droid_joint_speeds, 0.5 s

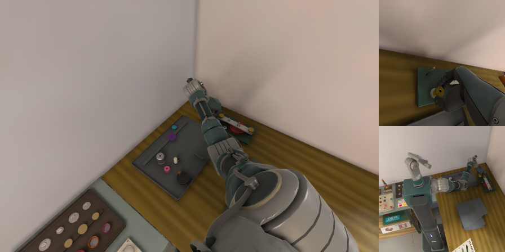R joints 30 30 16 61 -21 -97 85, 475 -596 58, 1 0 -100, -46 -89 0, 24, tips 16 26 124, 24 66 126, 6 65 126, -10 41 58, -22 41 52. Torso joints 764. Base. Head -46 48. Camera 109 -62 683, 47 -48 -75, -72 -70 0

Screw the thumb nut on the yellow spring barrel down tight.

[-0.71, 0.28, 0.10, 0.61, 0.98, 0.82, -1.40, 0.64, 0.000, -0.007, 0.000, 0.001, 0.013, 0.000, 0.000, 0.011, 0.000, 0.000, 0.001, 0.010, 0.001, -0.003, 0.012, 0.000, 0.000, 0.000, 0.000, 0.00, 0.00]
